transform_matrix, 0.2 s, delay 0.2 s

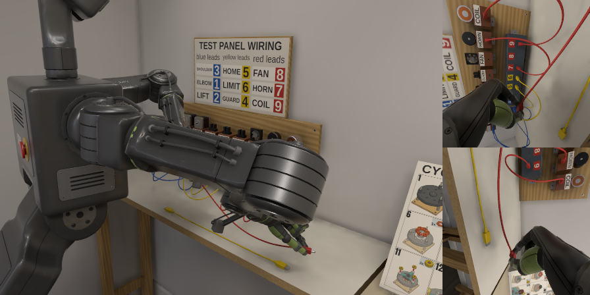R 435 -331 68, 39 -58 -72, 84 55 1, 1, tips 15 35 124, 16 58 125, 7 44 66, -10 42 59, -22 41 53. L 397 69 125, 8 70 -71, -99 10 -1, 2, tips 15 -34 124, 16 -57 126, 6 -44 66, -10 -42 59, -22 -41 53. Base. Camera -157 -803 509, 57 77 -27, 80 -59 1
right matrix: -0.388 0.836 0.388 0.435 0.602 0.548 -0.580 -0.331 -0.698 0.009 -0.716 0.068; gripper: 0.001; thumb: 0.015 0.035 0.124; index: 0.016 0.058 0.125; middle: 0.007 0.044 0.066; ring: -0.010 0.042 0.059; little: -0.022 0.041 0.053
left matrix: -0.070 -0.995 0.078 0.397 -0.706 0.104 0.701 0.069 -0.705 -0.006 -0.709 0.125; gripper: 0.002; thumb: 0.015 -0.034 0.124; index: 0.016 -0.057 0.126; middle: 0.006 -0.044 0.066; ring: -0.010 -0.042 0.059; little: -0.022 -0.041 0.053
base: 0.000 0.000 0.000

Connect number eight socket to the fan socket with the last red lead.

right matrix: -0.550 0.637 0.540 0.425 0.468 0.771 -0.433 -0.252 -0.692 0.014 -0.722 0.065; gripper: 0.000; thumb: 0.015 0.041 0.123; index: 0.016 0.053 0.124; middle: 0.007 0.044 0.067; little: -0.021 0.041 0.054
left matrix: -0.191 -0.961 0.198 0.423 -0.676 0.275 0.684 0.097 -0.712 -0.004 -0.702 0.174; gripper: 0.000; thumb: 0.015 -0.039 0.123; index: 0.016 -0.052 0.124; ring: -0.010 -0.041 0.059; little: -0.021 -0.041 0.054
